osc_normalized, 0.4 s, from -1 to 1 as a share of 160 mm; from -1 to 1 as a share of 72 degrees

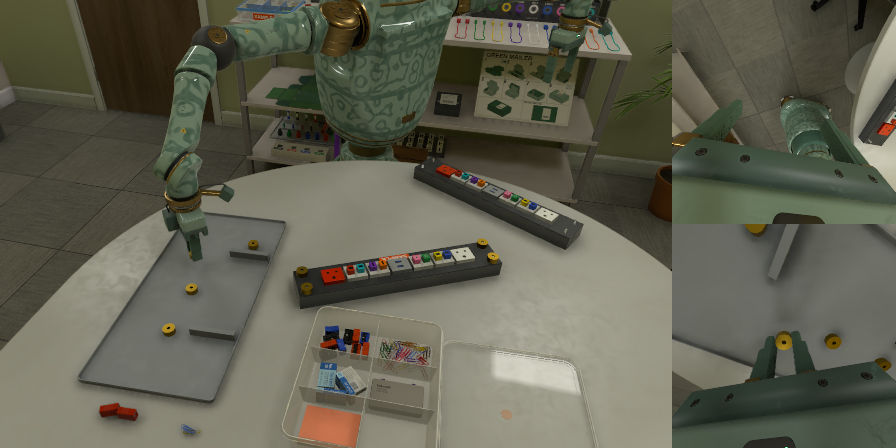R 196 -753 46, -1 0 -100, 97 -25 -1, 22. L 435 293 234, 0 0 -100, 0 -100 0, 110. Base. Camera 1010 -1127 763, -57 56 -61, 69 72 1

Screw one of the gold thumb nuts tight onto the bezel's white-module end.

[0.001, -0.003, 0.279, 0.000, 0.000, 0.000, 0.77, 0.000, 0.000, 0.000, 0.000, 0.000, 0.000, -1.00, 0.000, 0.000, 0.000]
